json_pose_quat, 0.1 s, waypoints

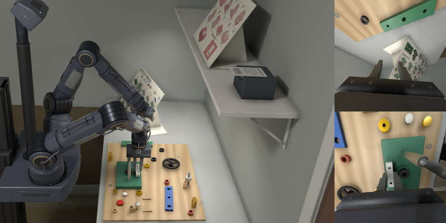R 450 -27 59, 0 0 -100, -100 0 0, 17. L 505 266 167, 34 58 -74, -86 50 0, 43. Base. Camera 354 -1588 1190, 12 88 -47, 99 -9 8
{"right": {"position": [0.450, -0.027, 0.059], "rotation": [0.000, -0.708, 0.707, 0.002], "gripper": 0.017}, "left": {"position": [0.505, 0.266, 0.167], "rotation": [0.311, -0.466, 0.809, 0.177], "gripper": 0.043}, "base": [0.000, 0.000, 0.000]}

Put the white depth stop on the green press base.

{"right": {"position": [0.450, -0.027, 0.049], "rotation": [0.000, -0.703, 0.711, 0.003], "gripper": 0.012}, "base": [0.001, 0.000, 0.000]}
